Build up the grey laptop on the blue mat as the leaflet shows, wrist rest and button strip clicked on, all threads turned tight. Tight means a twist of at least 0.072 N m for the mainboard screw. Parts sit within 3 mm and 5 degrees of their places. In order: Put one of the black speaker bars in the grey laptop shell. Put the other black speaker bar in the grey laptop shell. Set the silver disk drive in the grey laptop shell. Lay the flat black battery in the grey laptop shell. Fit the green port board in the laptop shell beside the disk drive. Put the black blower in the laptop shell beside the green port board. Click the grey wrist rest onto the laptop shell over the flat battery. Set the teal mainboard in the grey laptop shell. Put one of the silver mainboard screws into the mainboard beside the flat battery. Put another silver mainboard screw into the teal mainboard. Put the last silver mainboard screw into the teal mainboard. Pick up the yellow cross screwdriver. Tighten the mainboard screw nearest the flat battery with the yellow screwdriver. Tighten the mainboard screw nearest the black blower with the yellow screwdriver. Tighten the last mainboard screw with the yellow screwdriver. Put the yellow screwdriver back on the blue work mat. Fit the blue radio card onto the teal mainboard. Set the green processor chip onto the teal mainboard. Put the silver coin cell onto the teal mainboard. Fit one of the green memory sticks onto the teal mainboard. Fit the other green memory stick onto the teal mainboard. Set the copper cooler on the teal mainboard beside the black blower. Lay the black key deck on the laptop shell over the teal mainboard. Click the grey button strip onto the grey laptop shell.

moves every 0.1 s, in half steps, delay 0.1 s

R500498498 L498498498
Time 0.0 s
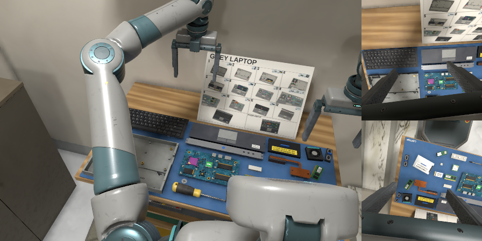C546 R603650376500600500402500519128e671598328 L509649451500600500598500481128e448595392

B499503501
B498512502
B496524504
B494537507
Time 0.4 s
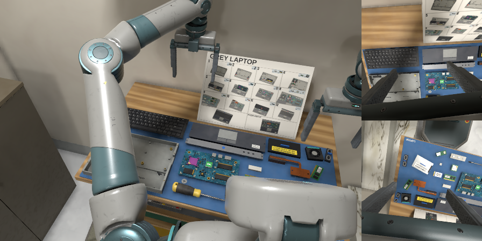C546 R601651376499600500402499518128e670598329 L506649451499600500598501482128e446595392

B492547510
B490556511
L498498496 B489562512
B489566513
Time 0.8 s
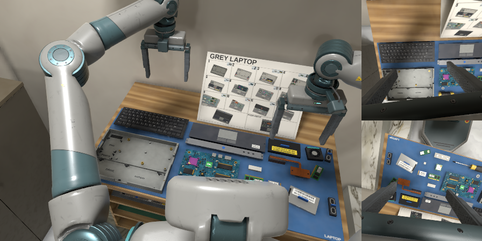C546 R576650378500600500401500516128e649598333 L479649450500600500599500484128e424595390

B489567513
B488567513
B488564513
R498498496 B490558512
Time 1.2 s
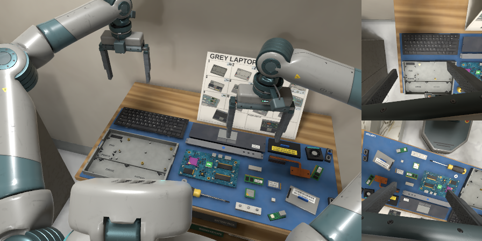C546 R544650381500600500401500512128e620598337 L445649449500600500599500488128e392595387

B492550510
B493540508
B495529506
B497517504
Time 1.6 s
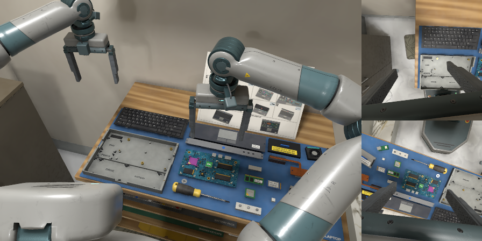C546 R520650381500600500400500509128e596598340 L419649447500600500600500491128e367595383

hold
hold
L504498498
hold
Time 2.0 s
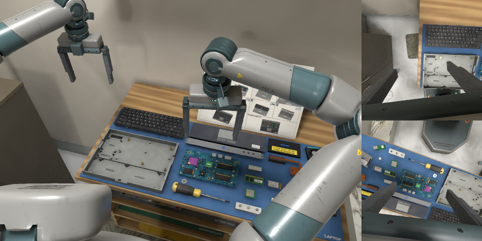C546 R518650381500600500400500509128e591598341 L417649446500600500600500491128e362595382

hold
E499500
E486500
E458500
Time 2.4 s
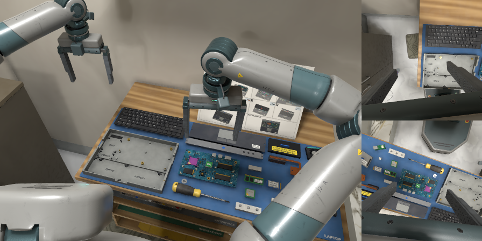C546 R517650381500600500400500509128e591598341 L416649446500600500600500491128e362595382

E425500
E399500
E392500
E406500
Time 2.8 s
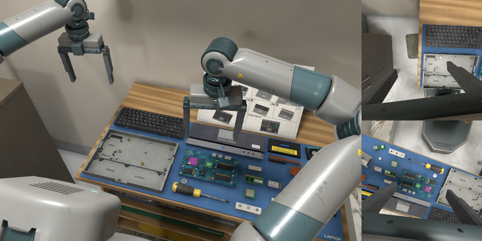C546 R518650381500600500400500509128e591598341 L417649446500600500600500491128e362595382

E438500
hold
hold
hold
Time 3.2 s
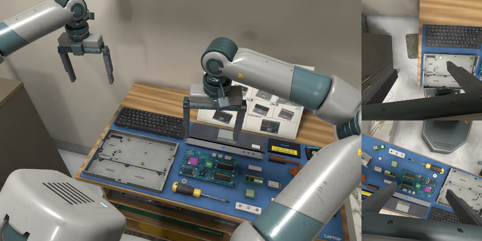C546 R518650381500600500400500509128e591598341 L417649446500600500600500491128e362595382

hold
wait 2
R522510493500512500500 L473488499500504500460
R547524487500522500500 L443478505500510500460
R576538480500536500500 L406464508500514500460
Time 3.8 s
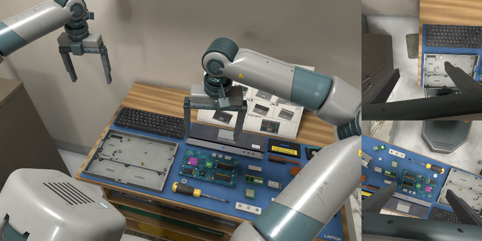C546 R519651381500600500401500511128e591598341 L415648446500600500600500490101e362595382

R592546476500544500500 L386456510500518500464
R603552473500550500500e566550426 L374452511500520500500e453498477
R607554473500552500460e564552420 L371452510500520500500e457494476
R609556472500554500460e561554415 L385458509500518500500
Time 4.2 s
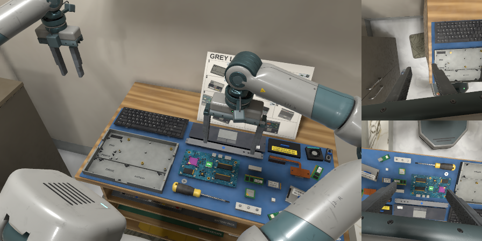C546 R533659378499600500406500534128e601605331 L398642448500600500598500481051e354595379

R608556470499552498460 L408466507500514500500
R609556472499552498460 L442480503500510500500
R609556472499552498460
R610556473501554497465
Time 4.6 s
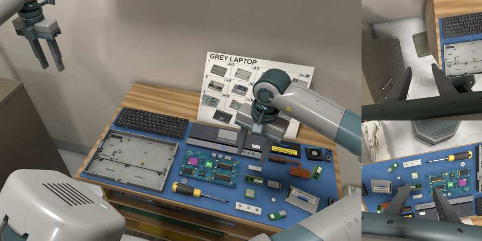C546 R551668374499600500420500560048e610614318 L384637449501600500596499473051e349594376

R609554472501554497500 L496496498
R607554473502552499500
R606554471500552500500
R607554473500552500500
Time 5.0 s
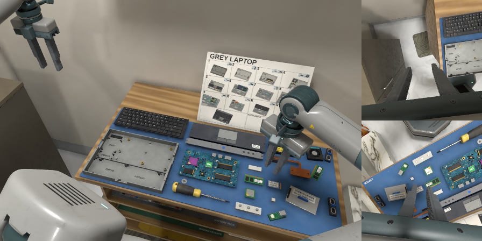C546 R568677370499600500440500580024e617625304 L383637450501600500596499473051e348594376

R607554473499552498500
R609554472501552497500
R609554472501554497500
R609556472501554497500
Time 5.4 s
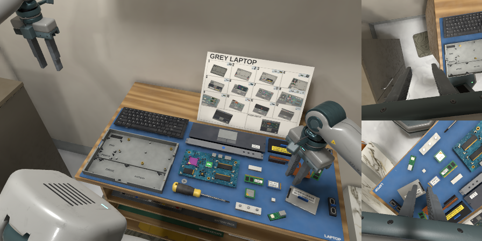C546 R586686366499600500466500594024e620633291 L383637450500600500596499473051e348594376

R607554473501554497500
R607554473501552497500
R607554473501552497500
R607554473500552500500
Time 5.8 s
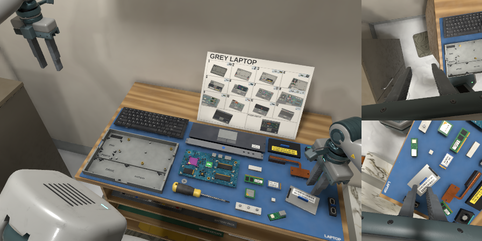C546 R603695362500600500495500600024e621639281 L383637450500600500596499473051e348594376

R603552473500550500500
R586544477502542499500
R565532482501532497500
R540518487501520497500
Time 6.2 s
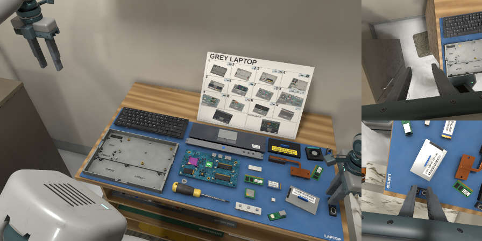C546 R619703359499600500521500598024e621642274 L383637450500600500596500473051e348594376

hold
hold
hold
hold
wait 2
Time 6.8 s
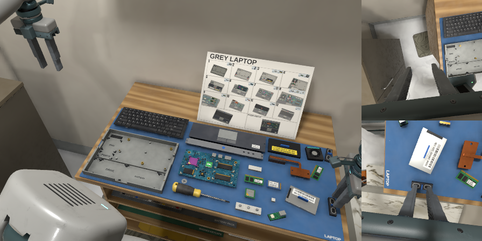C546 R623705358500600500527500596024e621643273 L383637450500600500596500473051e349594376

L498498497
R496494498 L497498495
hold
hold
L498498497
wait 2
R500512500
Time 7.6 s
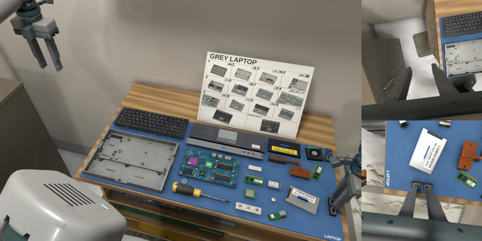C546 R622705358500600500527500596024e621643273 L383636449500600500596500473051e348594376

R502528499
R502536499
R502534499
R501530497
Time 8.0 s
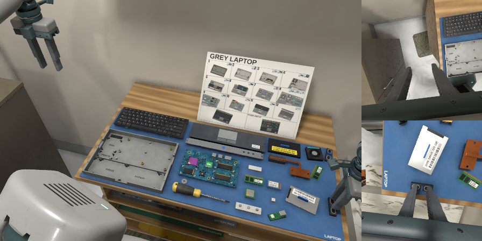C546 R623709358500600500527500596024e621643273 L383636449500600500596500473051e348594376

R499526498
R499518498
hold
hold
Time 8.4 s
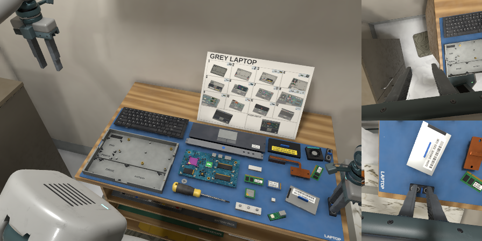C546 R623713358500600500527500596024e620643273 L383636449500600500596500473051e348594376

R499502498
R499502498500500500476
hold
hold
